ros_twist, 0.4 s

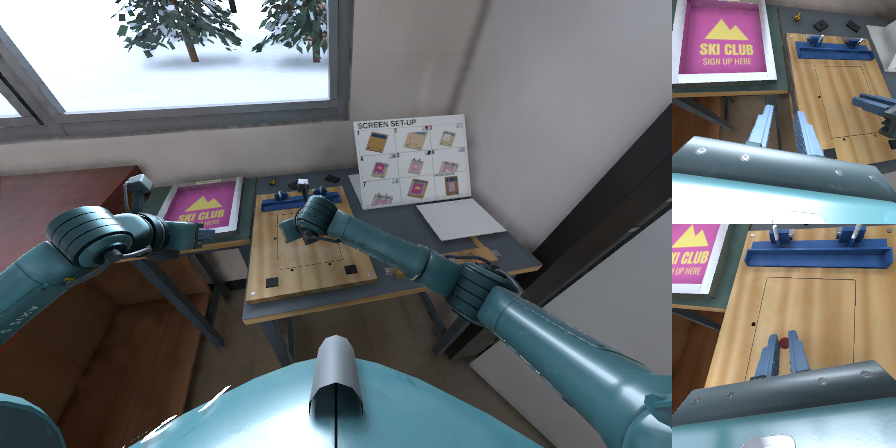R 551 101 75, 58 32 -75, 50 -87 1, 14. L 462 298 152, 72 -7 -70, -9 -100 1, 31. Base. Head 0 43. Camera 112 0 507, 73 0 -68, 0 -100 0

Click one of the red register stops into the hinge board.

right_twist: {linear: {x: 0.047, y: 0.165, z: -0.025}, angular: {x: 0.00, y: -0.01, z: 0.04}}
right_gripper: {position: 0.000}
left_twist: {linear: {x: 0.000, y: 0.000, z: 0.000}, angular: {x: 0.00, y: 0.00, z: 0.00}}
left_gripper: {position: 0.031}
cmd_vel: {linear: {x: 0.000, y: 0.000}, angular: {z: 0.000}}
head: {pan: 0.00, tilt: 0.00}
